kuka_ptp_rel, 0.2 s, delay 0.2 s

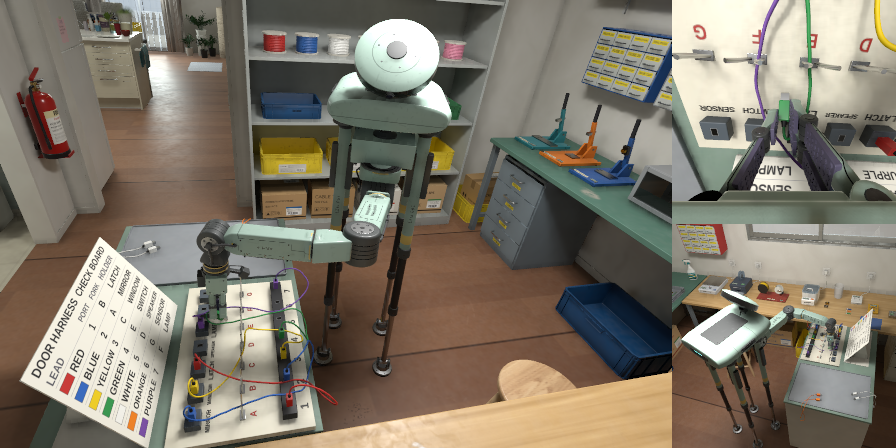R joints -1 95 90 87 86 87 161, 653 -398 64, 3 -5 -100, 92 40 0, 13. Torso joints 613. Base. Camera 1381 -20 861, -84 -8 -54, -14 99 7

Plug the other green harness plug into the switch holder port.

PTP_REL {A1 -3.40, A2 0.92, A3 0.41, A4 9.96, A5 10.28, A6 -4.95, A7 -18.54}
GRIP(0.5)
SET_torso({t1 0.9})
